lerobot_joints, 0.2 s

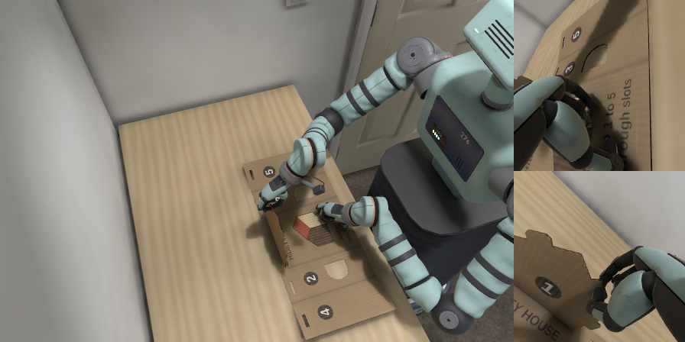R joints 49 14 -28 102 55 -121 89, 535 -47 122, 0 9 -100, 100 -2 0, 0, tips 15 37 87, 16 49 90, 5 37 53. L joints 40 29 -59 118 51 -83 54, 361 -17 1, 0 0 -100, -63 78 -1, 28, tips 13 -11 90, 13 -68 91, 5 -36 62. Torso joints 253. Base. Camera 734 446 1080, -17 -54 -83, -95 31 -1
{"right_j1.pos": 48.9, "right_j2.pos": 14.4, "right_j3.pos": -27.8, "right_j4.pos": 101.8, "right_j5.pos": 54.8, "right_j6.pos": -121.4, "right_j7.pos": 88.7, "right_grip.pos": 0, "right_thumb_x.pos": 15.1, "right_thumb_y.pos": 36.9, "right_thumb_z.pos": 87.3, "right_index_x.pos": 16.4, "right_index_y.pos": 49.4, "right_index_z.pos": 89.7, "right_middle_x.pos": 5.2, "right_middle_y.pos": 37.4, "right_middle_z.pos": 52.8, "left_j1.pos": 40.3, "left_j2.pos": 29.5, "left_j3.pos": -59.5, "left_j4.pos": 118.3, "left_j5.pos": 50.8, "left_j6.pos": -83.5, "left_j7.pos": 53.8, "left_grip.pos": 35, "left_thumb_x.pos": 12.7, "left_thumb_y.pos": -11.2, "left_thumb_z.pos": 90.4, "left_index_x.pos": 12.9, "left_index_y.pos": -67.7, "left_index_z.pos": 91.3, "left_middle_x.pos": 4.9, "left_middle_y.pos": -36.3, "left_middle_z.pos": 62.5, "t1.pos": 252.7, "forward.pos": 0.0, "left.pos": 0.0, "turn_left.pos": 0.0}

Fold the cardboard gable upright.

{"right_j1.pos": 48.9, "right_j2.pos": 14.6, "right_j3.pos": -28.0, "right_j4.pos": 101.4, "right_j5.pos": 54.7, "right_j6.pos": -120.8, "right_j7.pos": 88.3, "right_grip.pos": 0, "right_thumb_x.pos": 17.0, "right_thumb_y.pos": 48.7, "right_thumb_z.pos": 81.1, "right_index_x.pos": 18.3, "right_index_y.pos": 35.3, "right_index_z.pos": 81.6, "right_middle_x.pos": 5.2, "right_middle_y.pos": 37.6, "right_middle_z.pos": 52.5, "left_j1.pos": 39.9, "left_j2.pos": 29.4, "left_j3.pos": -59.8, "left_j4.pos": 117.2, "left_j5.pos": 50.2, "left_j6.pos": -82.5, "left_j7.pos": 53.1, "left_grip.pos": 41, "left_thumb_x.pos": 12.9, "left_thumb_y.pos": -9.3, "left_thumb_z.pos": 90.6, "left_index_x.pos": 10.9, "left_index_y.pos": -74.5, "left_index_z.pos": 93.3, "left_middle_x.pos": 5.3, "left_middle_y.pos": -36.3, "left_middle_z.pos": 62.3, "t1.pos": 252.0, "forward.pos": 0.0, "left.pos": 0.1, "turn_left.pos": 0.0}
